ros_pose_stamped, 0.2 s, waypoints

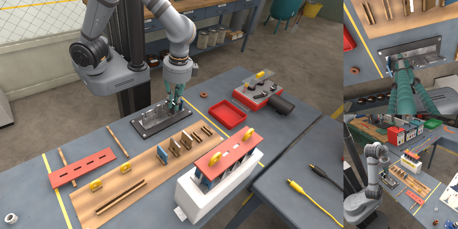R -81 412 70, 0 -1 -100, 87 50 -1, 16. Base. Camera 304 847 595, -46 -53 -71, -79 61 6
pose: {position: {x: -0.0811, y: 0.4122, z: 0.0700}, orientation: {x: 0.501, y: 0.866, z: -0.003, w: 0.000}}
gripper: {position: 0.0162}
base: {forward: 0.0000, left: 0.0000, turn_left: 0.000}

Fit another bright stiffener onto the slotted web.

pose: {position: {x: -0.0811, y: 0.4122, z: 0.0760}, orientation: {x: 0.501, y: 0.866, z: -0.004, w: 0.000}}
base: {forward: -0.0002, left: 0.0001, turn_left: 0.000}
